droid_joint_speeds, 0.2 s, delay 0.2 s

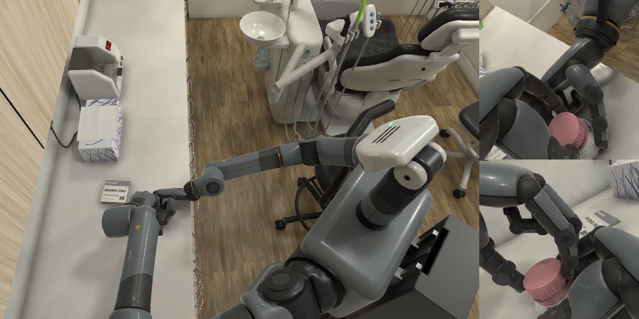R joints 38 19 -56 71 -106 11 -143, 544 203 141, -10 88 -47, 99 14 6, 42, tips 18 11 124, 25 68 124, 6 71 124, -14 43 56. L joints 50 81 -63 116 92 -40 -15, 541 205 178, 0 0 -100, -54 84 0, 34, tips 18 -21 124, 26 -73 125, 6 -70 124, -14 -43 56. Torso joints 710. Camera 110 403 1156, 30 -46 -84, -78 -63 6

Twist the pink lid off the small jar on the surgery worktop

[0.00, 0.00, -0.01, -0.01, 0.06, -0.02, -0.05, 0.72, 0.000, 0.000, 0.000, 0.000, 0.000, 0.000, 0.000, 0.000, 0.000, 0.000, 0.000, 0.000, -0.83, -0.37, 0.68, 0.25, -1.75, -0.96, 2.34, 0.80, 0.000, 0.000, 0.000, 0.000, 0.000, 0.000, 0.000, 0.000, 0.000, 0.000, 0.000, 0.000, 0.002]
